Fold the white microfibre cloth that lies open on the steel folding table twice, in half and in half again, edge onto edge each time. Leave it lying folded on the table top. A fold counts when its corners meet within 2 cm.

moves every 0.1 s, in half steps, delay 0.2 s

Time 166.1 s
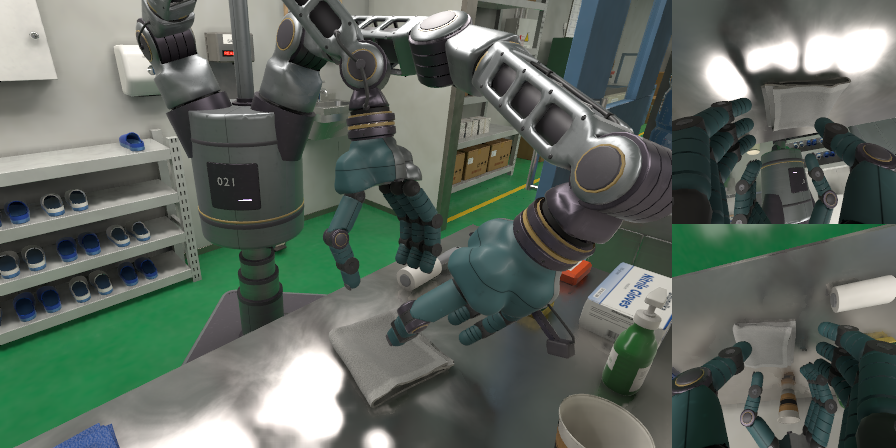C525 R522594405512597479587500549113t500428732i537569735m500570735r463569735e437437466 L540603375464585538416487448103t500567732i537436734m500435734r463436734e550500448

R497496501 L454504486491492478500t500496500i500503500m500504500r500503500e503470503
L460512488492492480500t500498500i500502500m500502500r500502500
L464518489493492483500t500499500m500501500
L473516492494494487500t500499500i500501500m500501500
L482510496496496492500i500501500m500501500r500501500
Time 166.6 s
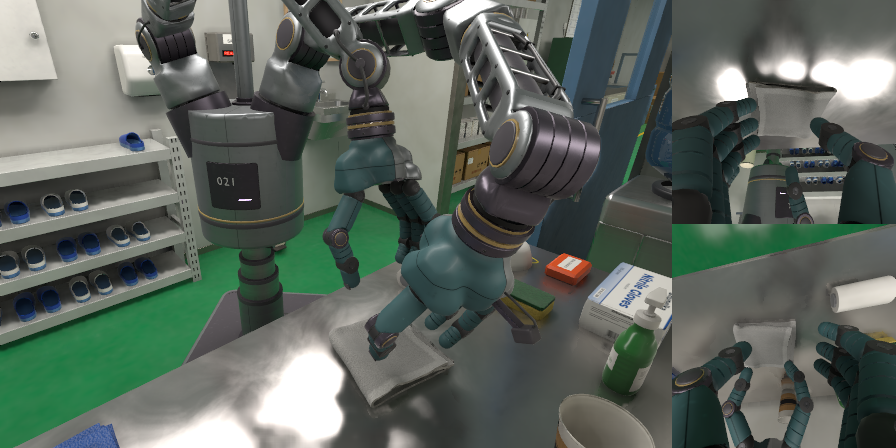C525 R522593405512597479587500549113t500428732i537569735m500570735r463569735e437437465 L530605371478592532419501442089t500560732i537443734m500443734r463443734e551489450

L490506499497498497500t500497500i500503500m500503500r500503500
L495508502t500499500i500501500m500501500r500501500
L499510504
L499508504t500499500m500501500r500501500
L497504501499498497500i500501500
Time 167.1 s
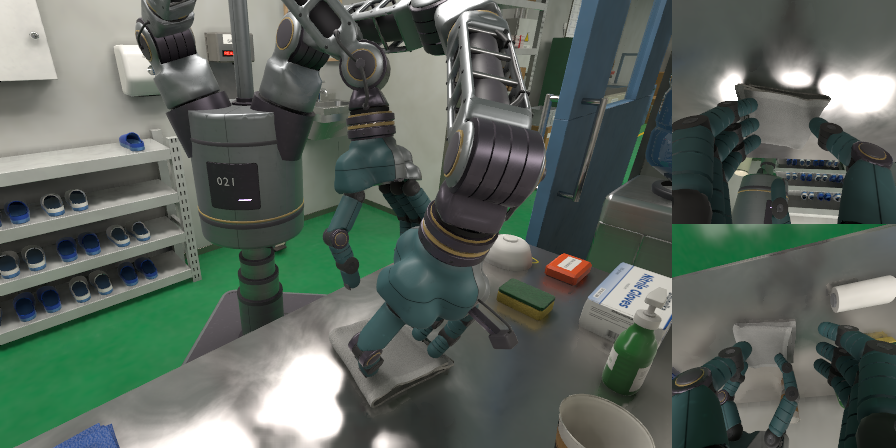C525 R522593405512597479587500549113t500428732i537569735m500570735r463569735e437437465 L526610369484594529421505439087t500559732i537444735m500444735r463444734e550487449

L499502504499498496500
L500498506502500494500
L502498505502500494500t500499500
L501498504
L502498507501498496500
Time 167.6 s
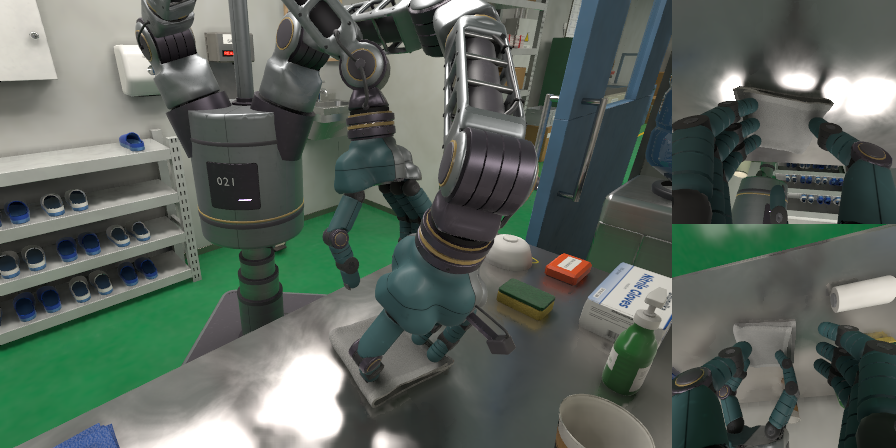C525 R522593405512597479587500549113t500428732i537569735m500570735r463569735e437437465 L527612369486595529421508439086t500558732i537445734m500444735r463444734e549487448

hold
L501496504501500498500
L499498502501500496500m500501500
L497500501503500492500
L494502500503500491500t500499500
